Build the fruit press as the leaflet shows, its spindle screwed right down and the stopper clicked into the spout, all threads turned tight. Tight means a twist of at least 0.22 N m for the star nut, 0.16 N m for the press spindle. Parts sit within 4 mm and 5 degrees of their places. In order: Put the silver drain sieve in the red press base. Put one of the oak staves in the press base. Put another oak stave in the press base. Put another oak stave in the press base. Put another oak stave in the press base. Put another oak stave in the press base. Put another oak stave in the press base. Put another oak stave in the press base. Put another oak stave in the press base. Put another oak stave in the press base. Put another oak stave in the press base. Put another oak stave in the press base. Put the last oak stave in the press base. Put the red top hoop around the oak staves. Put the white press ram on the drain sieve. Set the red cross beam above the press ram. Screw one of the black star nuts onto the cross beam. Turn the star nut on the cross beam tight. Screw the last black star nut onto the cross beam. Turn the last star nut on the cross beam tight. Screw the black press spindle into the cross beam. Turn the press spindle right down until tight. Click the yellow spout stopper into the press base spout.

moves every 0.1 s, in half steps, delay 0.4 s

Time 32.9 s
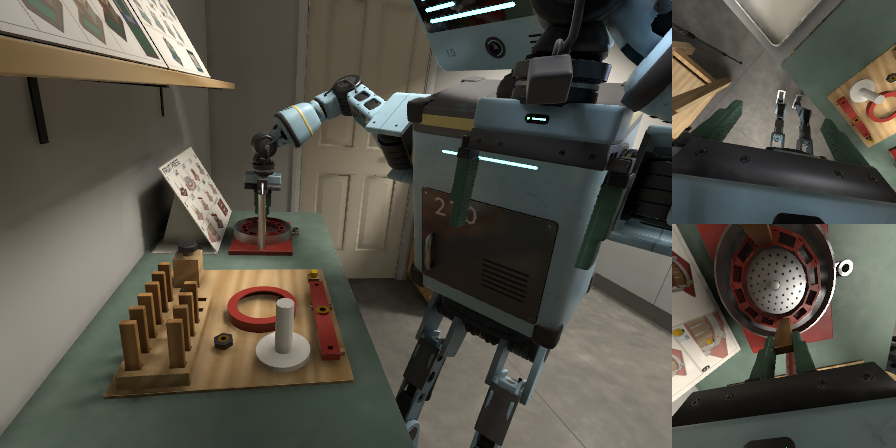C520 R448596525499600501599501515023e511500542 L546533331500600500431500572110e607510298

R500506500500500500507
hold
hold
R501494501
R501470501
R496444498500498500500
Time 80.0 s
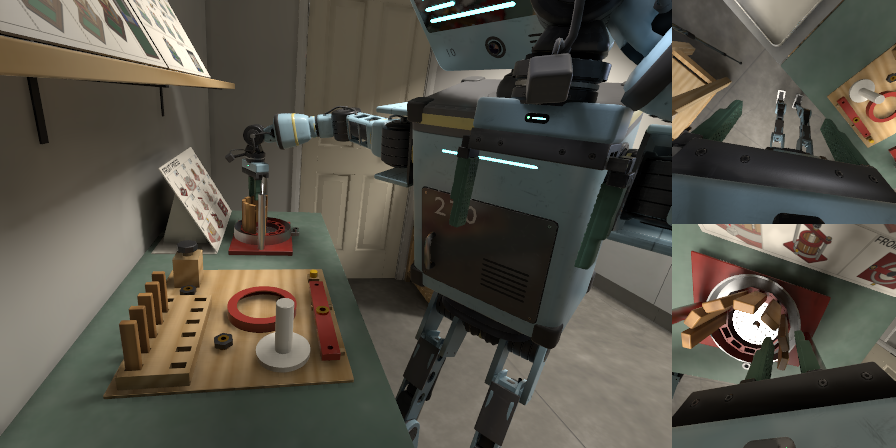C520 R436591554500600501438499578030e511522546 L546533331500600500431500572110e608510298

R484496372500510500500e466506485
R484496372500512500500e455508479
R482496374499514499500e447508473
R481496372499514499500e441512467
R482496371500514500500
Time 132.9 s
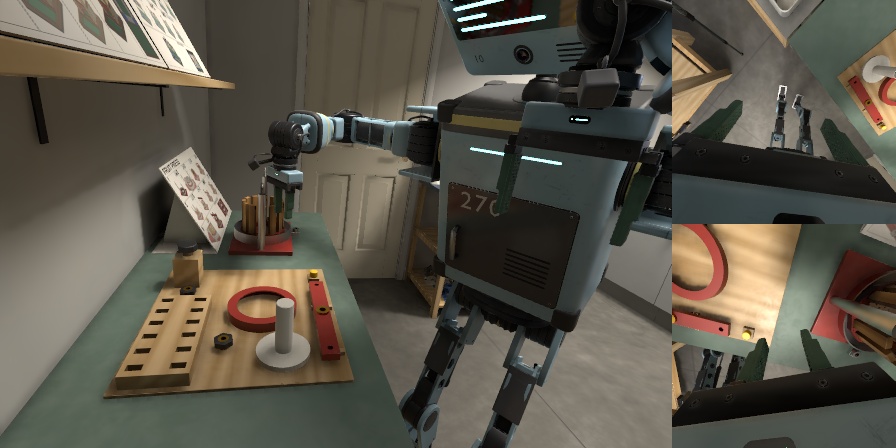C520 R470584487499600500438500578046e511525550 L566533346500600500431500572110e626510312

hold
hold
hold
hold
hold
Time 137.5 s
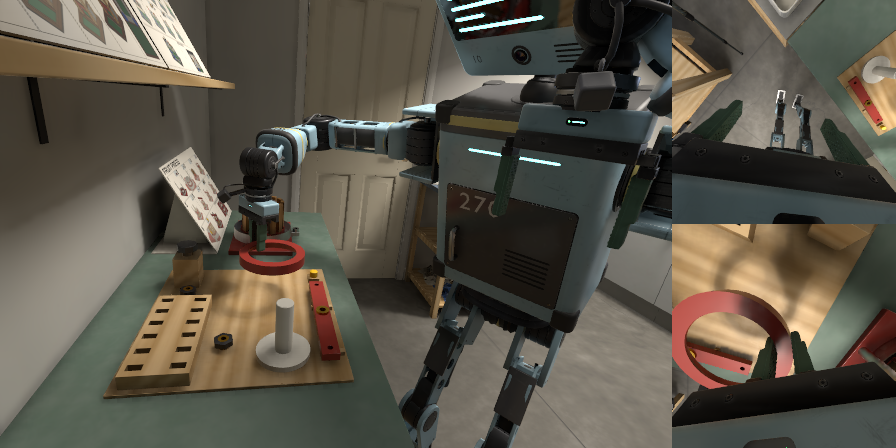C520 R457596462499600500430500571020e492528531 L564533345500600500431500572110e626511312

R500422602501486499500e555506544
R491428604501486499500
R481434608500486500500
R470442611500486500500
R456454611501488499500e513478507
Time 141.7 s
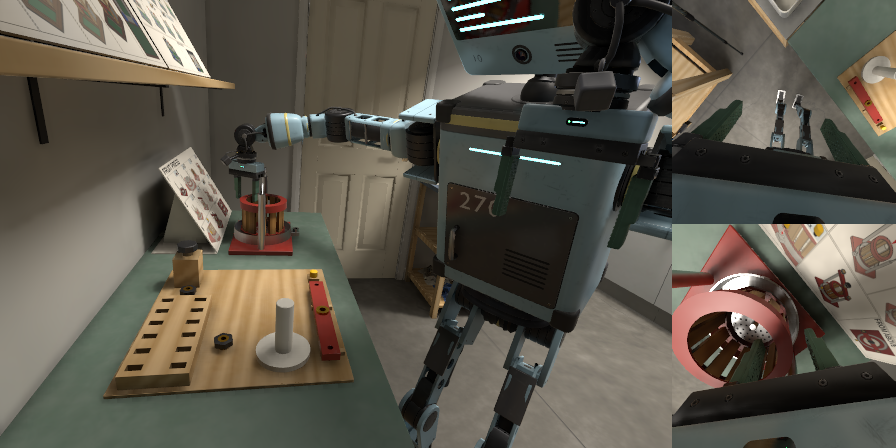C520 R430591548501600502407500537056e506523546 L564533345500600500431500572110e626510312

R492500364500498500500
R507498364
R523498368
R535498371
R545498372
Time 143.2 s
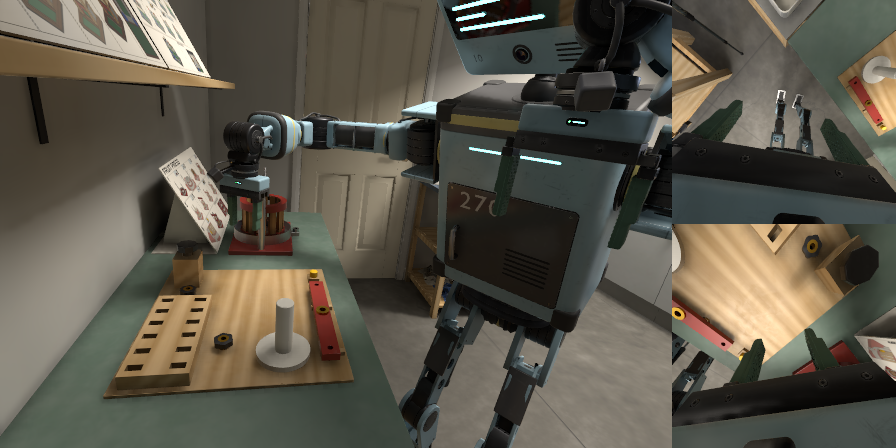C520 R451584456500600501407499536056e487529523 L564533345500600500431500572110e626510312

R564498382
R563498380
R560502388
R552508407
R534522437
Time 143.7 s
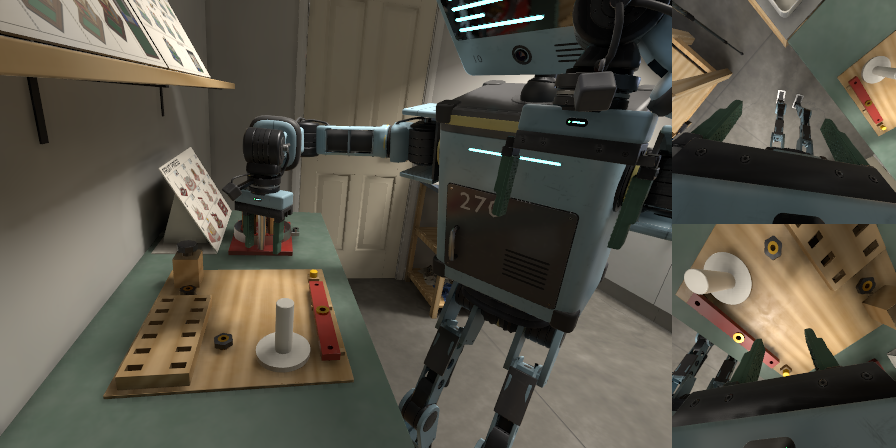C520 R468583423500600501406499535056e479532498 L564533345500600500431500572110e626510312

R516538471
R503538492
R500520500
hold
hold
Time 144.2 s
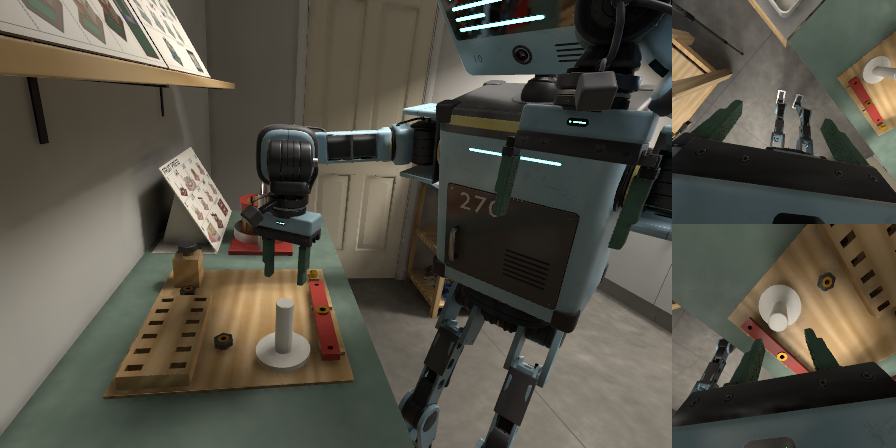C520 R483586396500600501406499535056e478535472 L565533345500600500431500572110e626510312

hold
R497520494
R497540491
R499546493
R500540497e503510497
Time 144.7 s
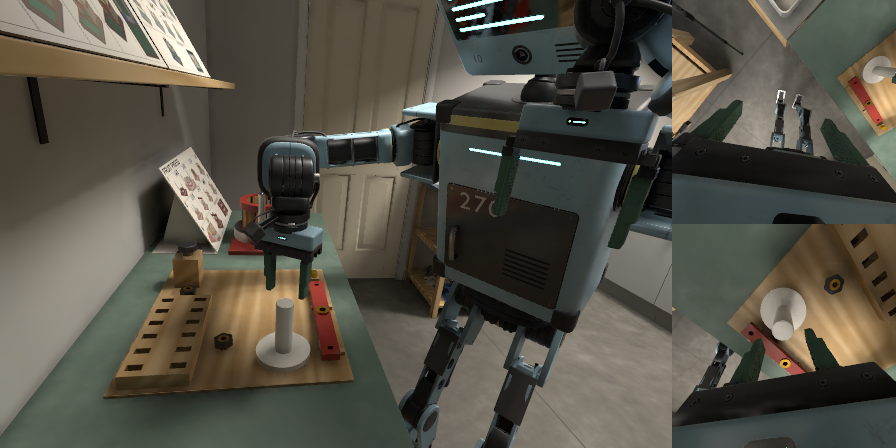C520 R483591395500600500406500535056e479537471 L564533345500600500431500572110e626510312

R500524500
hold
hold
hold
R500500500501500499460
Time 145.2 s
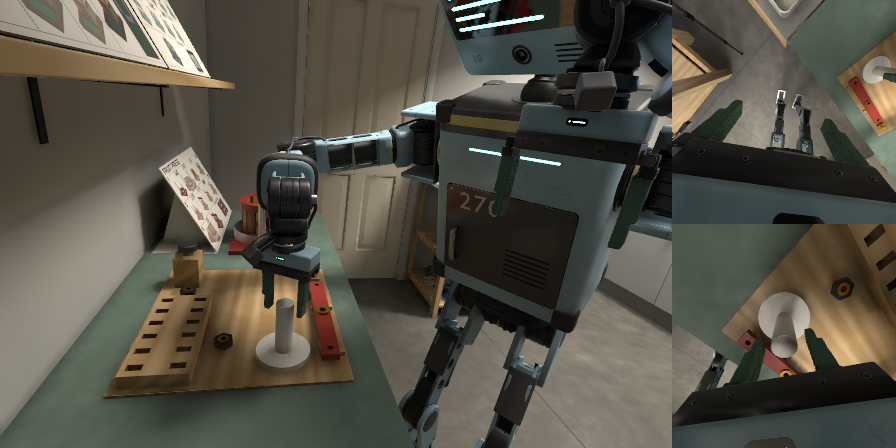C520 R483600393500600501406499535056e479541470 L564533345500600500431500572110e626510312

R500500500501500499460
R501500499499500499460
R500500500499500501466
R500496500500500500500
R499478501
R500456508
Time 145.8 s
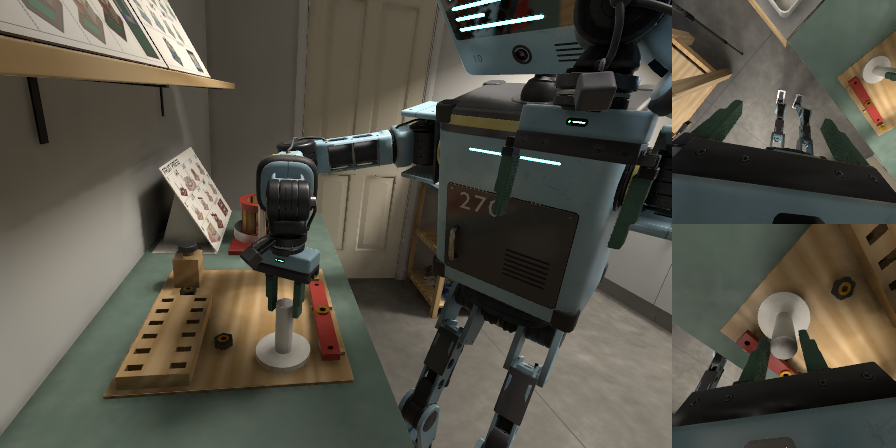C520 R483600394500600501406500535034e480541470 L564533345500600500431500572110e626510312

R499448540
R497450575
R494454605
R494458621
R495460629
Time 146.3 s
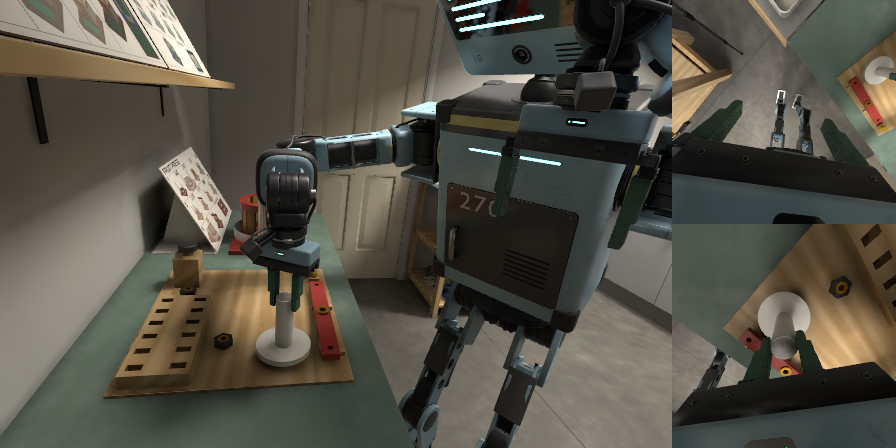C520 R483596394500600501406500535033e479539471 L564533345500600500431500572110e626510312

R495460629
R495458626
R495458626
R495460629
R495460629
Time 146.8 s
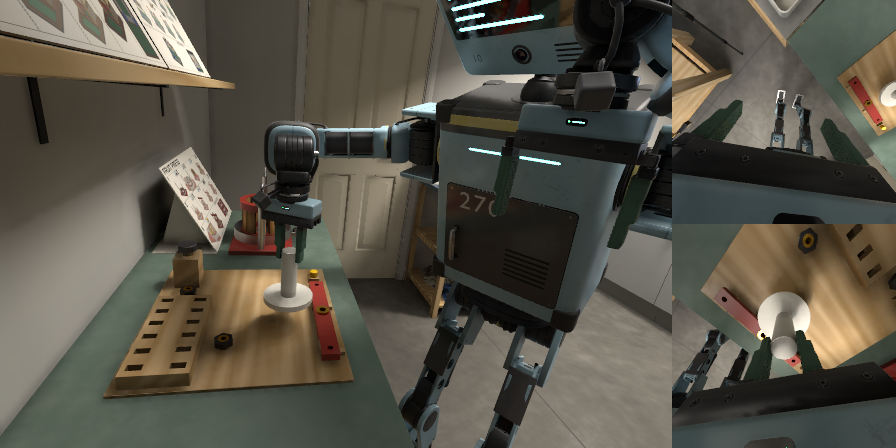C520 R482585418500600500406500535033e479533499 L564533345500600500431500572110e626510312

R494460627500502500500
R494458627
R495458626e592484586
R494458624e595494578
R489462626e594498565
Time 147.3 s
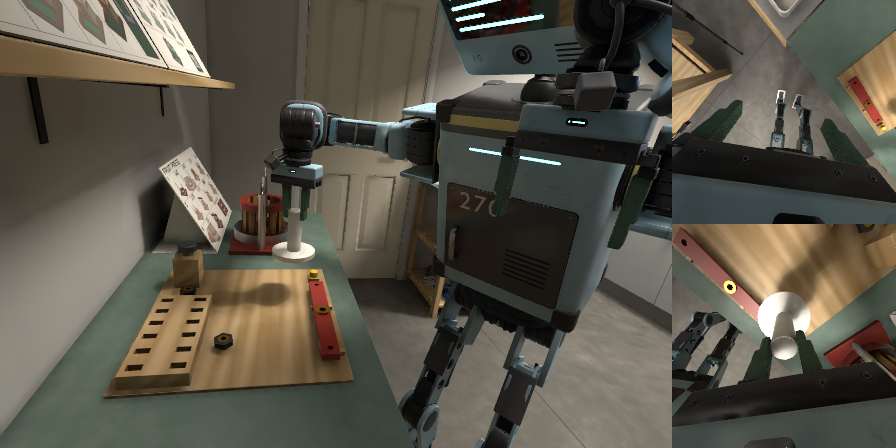C520 R480572457500600500406500535033e493526532 L564533345500600500431500572110e626510312

R482464627e588490549
R471468624e580472538
R460470621e563458523
R443474614501502501500e538452511
R428482607
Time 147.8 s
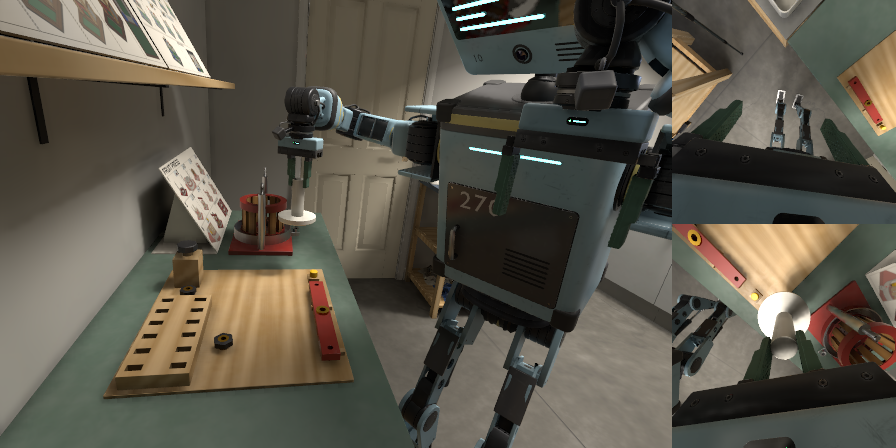C520 R478561491500600500407500536033e518522555 L564533345500600500431500572110e626510312

R411490598
R403500586
R412508570
R432518553
R460532530e479514490
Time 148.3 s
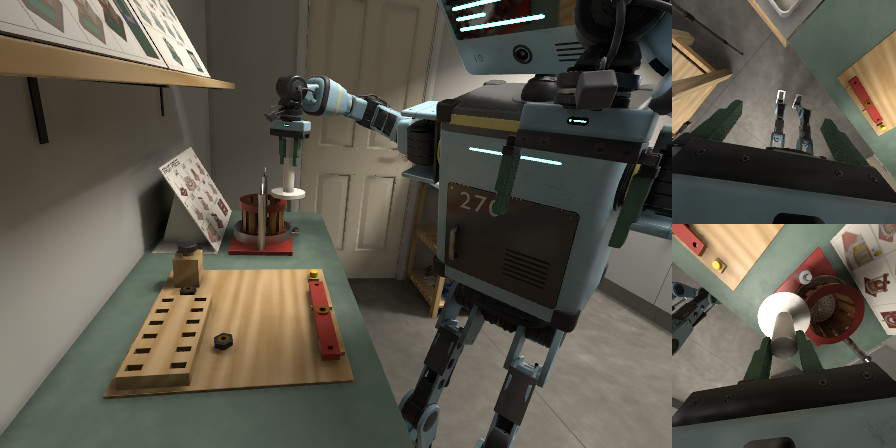C520 R466554524500600500407500537033e532513561 L565533345500600500431500572110e626510312

R484540509e492514497
R494528500
R499508499499502501500
hold
R499500499500500500500
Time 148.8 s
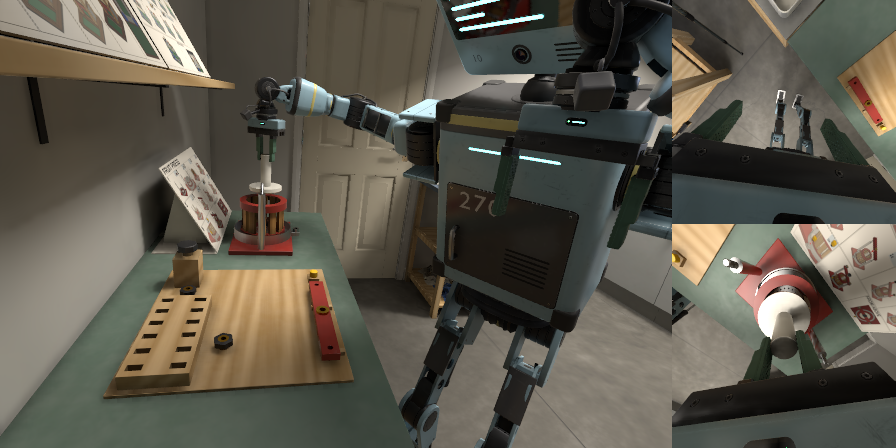C520 R447557541500600501407500537033e521514556 L564533345500600500431500572110e626510312

R499500499
R499502499
R500518497
R499538496
R499550499
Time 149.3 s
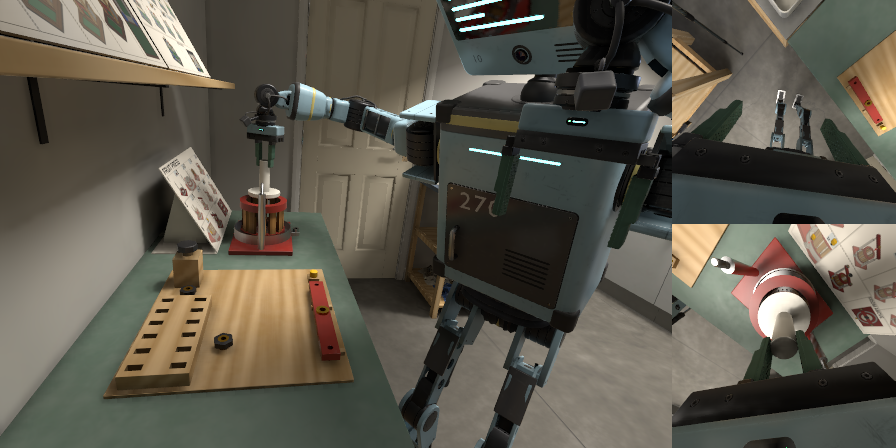C520 R446561542500600501407500537033e521515556 L564533345500600500431500572110e626510312

R500556500
R500558500
R501558499
R501558499
R500556500e496512498
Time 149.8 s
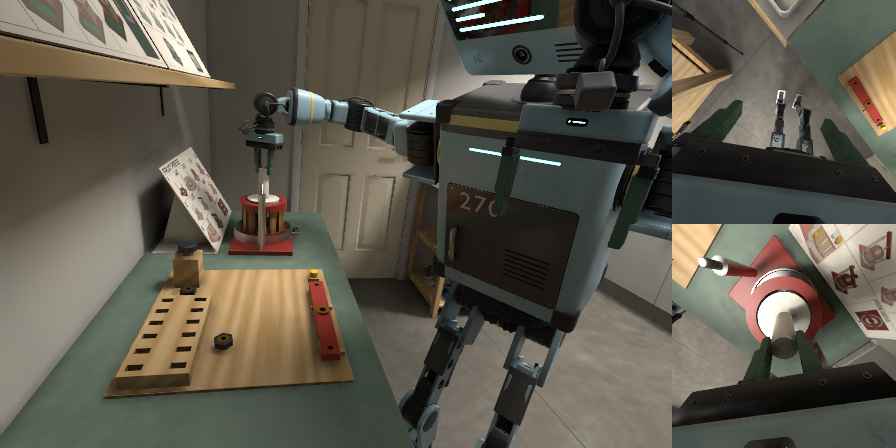C520 R446569541500600501407500537033e521515556 L564533345500600500431500572110e626510312

R500546500
R500532500
R500516500
hold
hold
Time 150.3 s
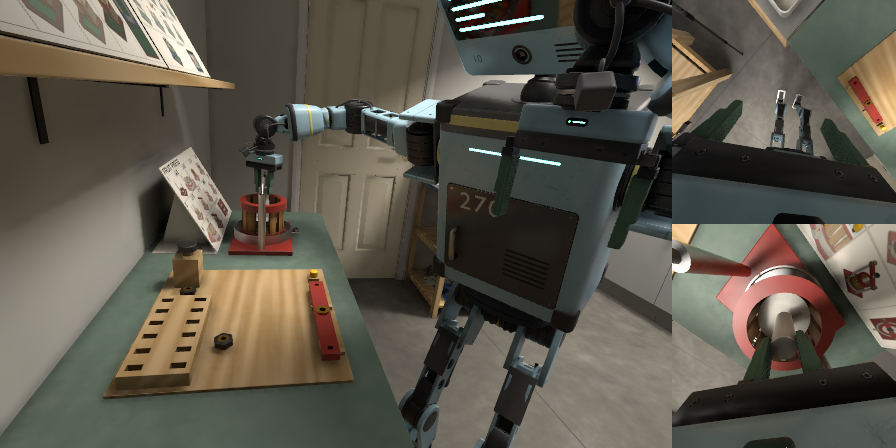C520 R446583541500600501407500537033e520517556 L564533345500600500431500572110e626511312

R500506500499500499500
hold
hold
R500508500500500500525
hold
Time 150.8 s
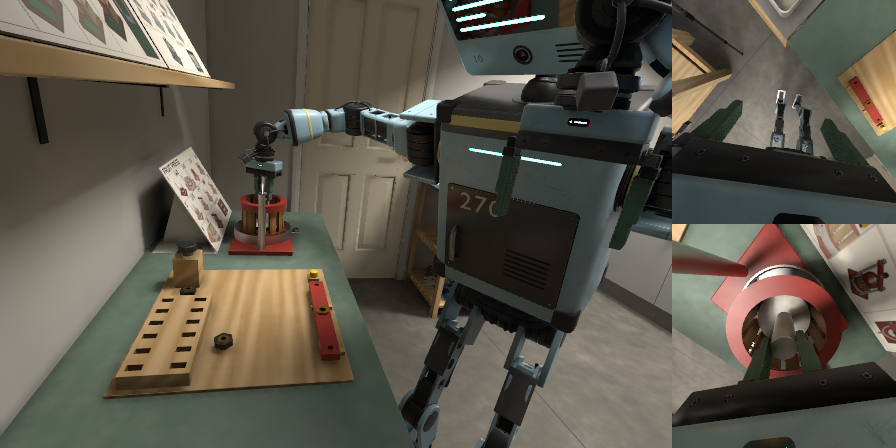C520 R446589541500600501407499537033e520518556 L565533345500600500431500572110e626511312

R500504500
hold
R501494499
R500474500
R504454499
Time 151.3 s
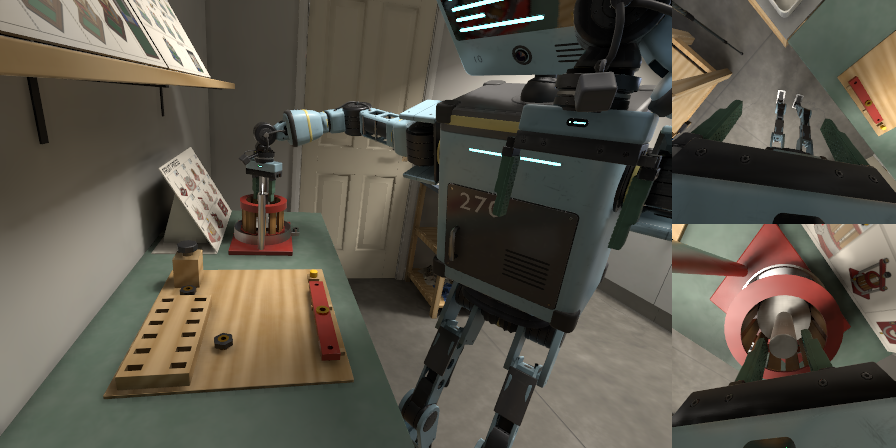C520 R446590541500600501407500537054e520518555 L564533345500600500431500572110e626511312

R522452485500498500500
R541464467500496500500
R570480443500492500500e543490520
R591494422500488500500e555490523
R597504408499486499500e542490515
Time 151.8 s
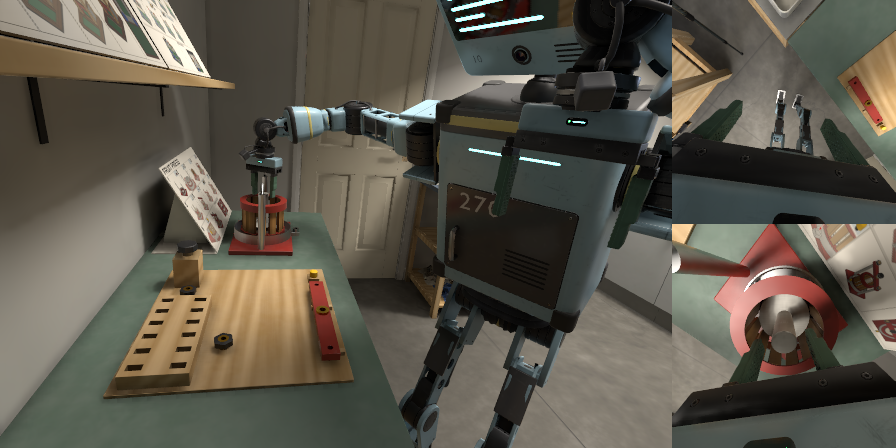C520 R446584541500600501407500537058e521517556 L564533345500600500431500572110e626511312

R591508398499486499500e524492508
R575514387500484497500e492500497
R560522380500484497500e461510488
R546528374499484499500e434520474
R533530369499482499500
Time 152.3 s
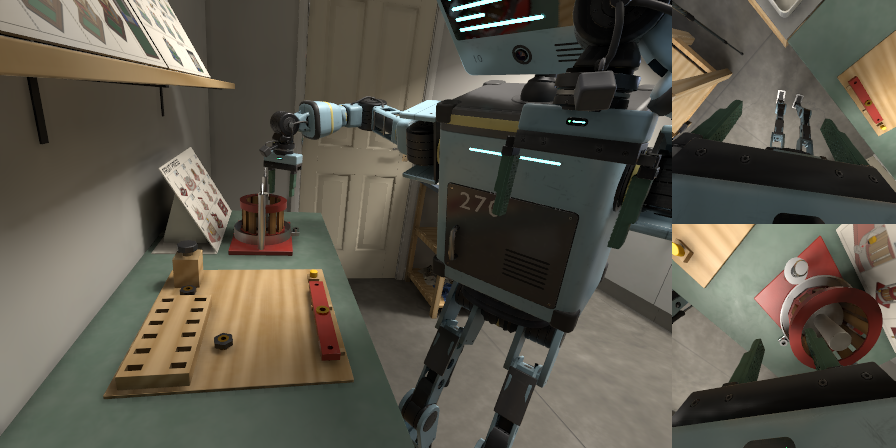C520 R465580524499600501404499529058e532513561 L565533345500600500431500572110e626510312

R525534369500482500500
R523534370500482500500
R526534371499482499500
R530534372499482499500
R536534375499484501500
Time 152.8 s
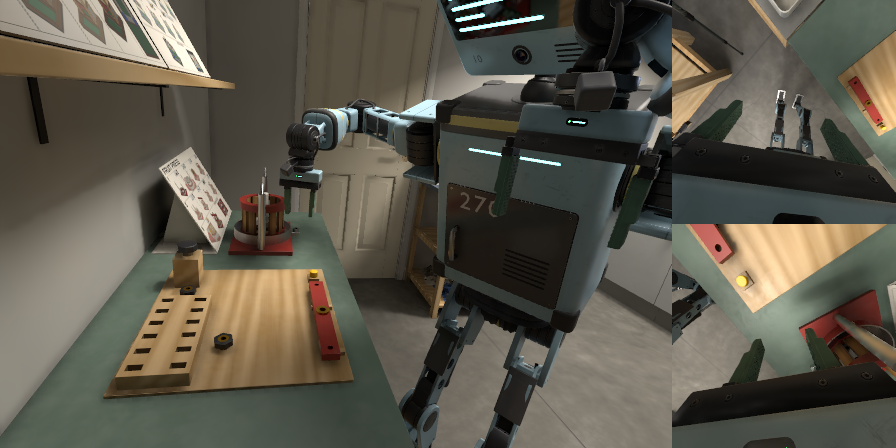C520 R480586491500600501401500514058e519517555 L564533345500600500431500572110e626511312

R542534375499484501500e425554386
R546534377500486500500e436552374
R549534380500486500500e450550371
R547538392500488500500e467548380
R538540412499492501500
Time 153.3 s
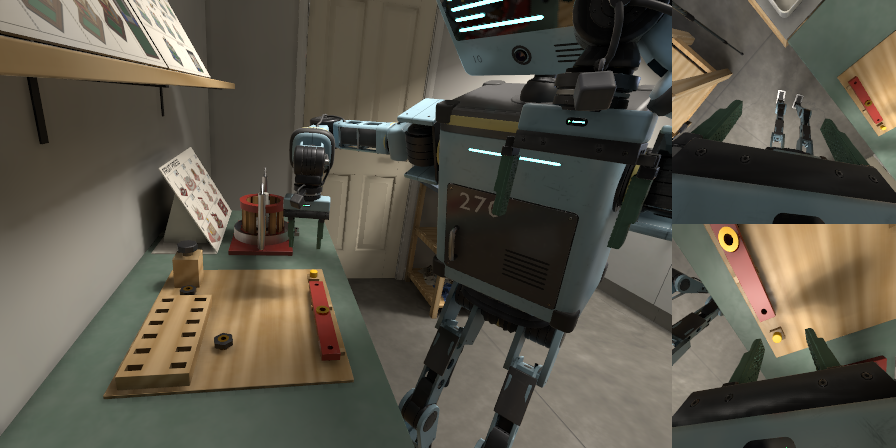C520 R487594459500600501400500499058e493531531 L564533345500600500431500572110e626510312

R524546450499494501500
R510546482
R501530499
R499510501
hold
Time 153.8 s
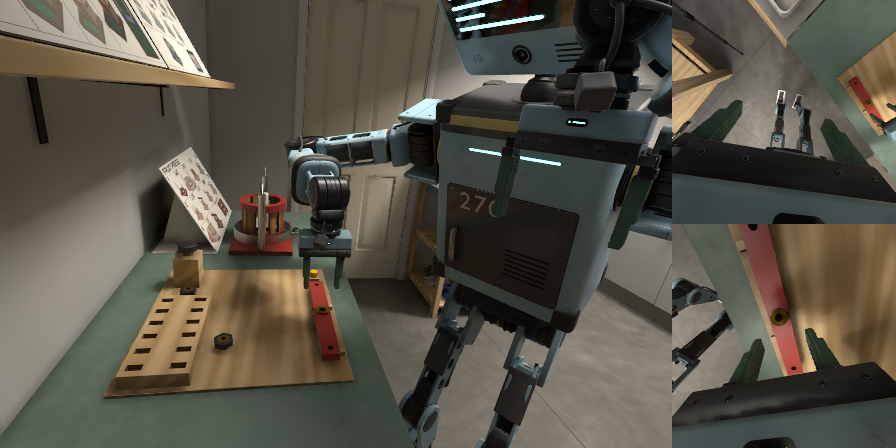C520 R500606425500600501401500486058e481544499 L564533345500600500431500572110e626510312

R500500500
R500504500
R497518500
R496534501499500501500
R497540500
R500536500
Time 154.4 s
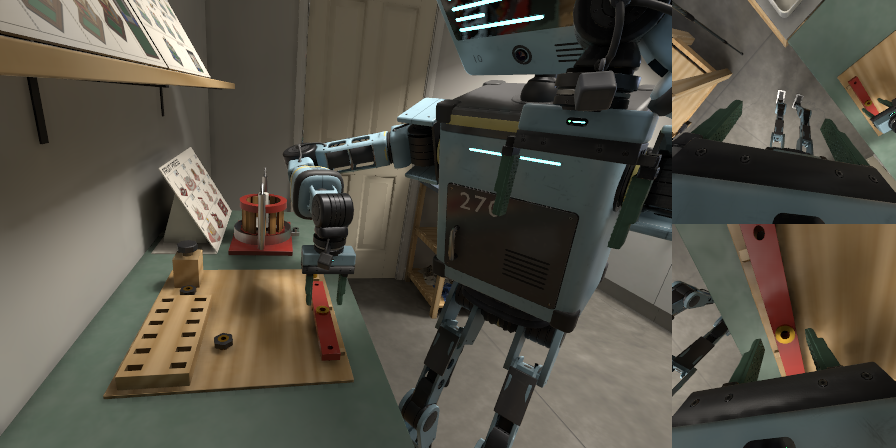C520 R502612423499600500401499484058e481547496 L564533345500600500431500572110e626510312

R500520500
hold
R500500500
hold
R500500500500500500460
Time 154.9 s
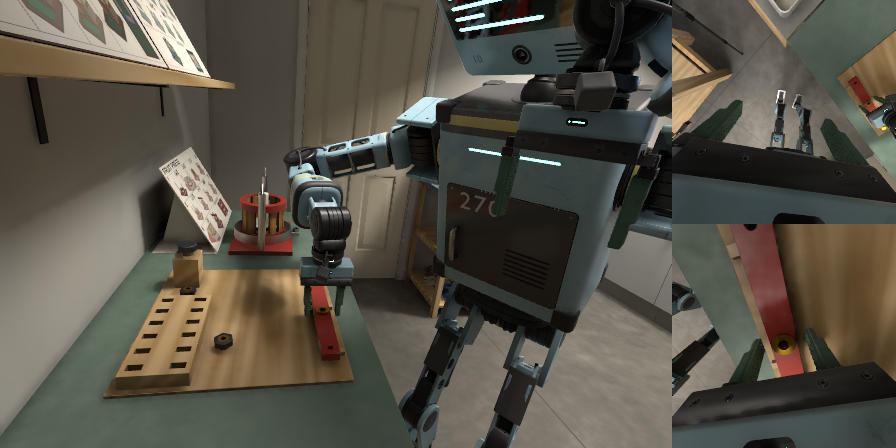C520 R501620423499600500401499484058e482551496 L564533345500600500431500572110e626510312

R500500500500500500460
R500500500500500500460
R500500500500500500460
R500500500500500500490
R500500500500500500490
R500496500500500500490
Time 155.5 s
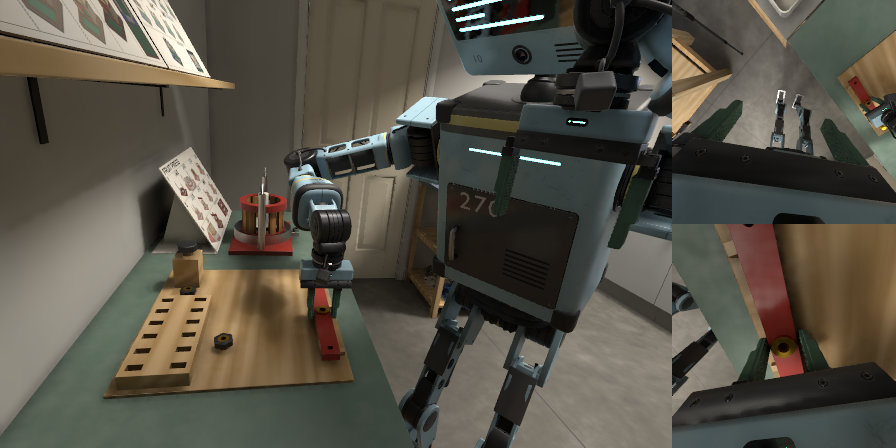C520 R501621423499600500401498484036e482551496 L564533345500600500431500572110e626510312

R499478501
R496454507
R486438532
R474430563
R462428585
R456430596
R456432599
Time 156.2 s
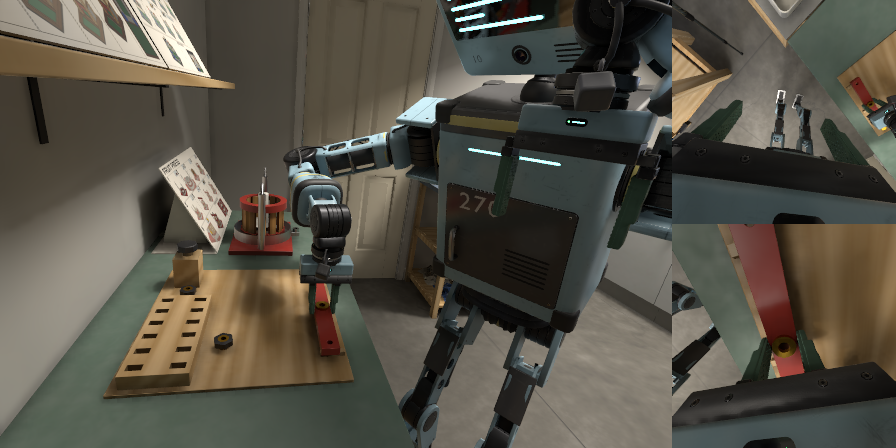C520 R501617423499600500401499484036e482549497 L564533345500600500431500572110e626510312

R456432599
R455432601501502499500
R455432601
R455432601
R455432601
